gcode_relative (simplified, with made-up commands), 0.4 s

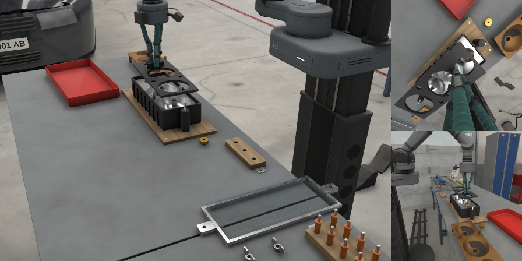R 477 -261 161, 0 1 -100, -3 -100 -1, 11. Base. Camera 946 1074 667, -37 -80 -48, -91 42 0

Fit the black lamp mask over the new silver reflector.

G91 G1 X-6.3 Y-22.8 Z-24.7 A0.0 B0.0 C1.7 S0.5
